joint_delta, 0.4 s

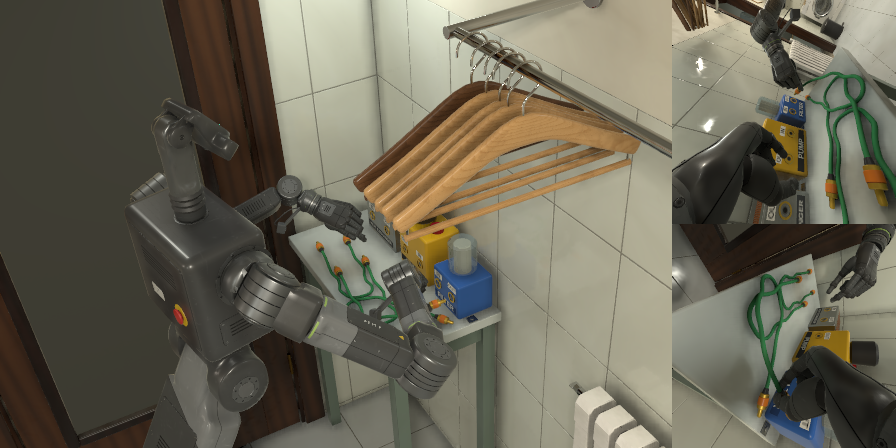R joints 48 37 -73 103 33 -49 -22, 489 -88 865, 54 -23 -81, 20 97 -14, 0, tips 15 36 124, 16 58 126, 7 45 62, -10 43 56, -22 42 51. L joints 18 32 -11 90 85 -61 -92, 514 211 907, 55 -24 -80, -7 94 -33, 18, tips 15 -23 124, 15 -70 125, 6 -44 75, -10 -40 66, -22 -39 60. Torso joints 372. Base. Camera -485 -1259 2163, 44 70 -56, 80 -59 -10

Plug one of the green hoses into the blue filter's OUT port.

R557506467443675548359500t501515495i502484494m500500500r500500500l501499501 L500500500500500500500501t500500500i500500500m500500500r500500499l500500500 B500500500
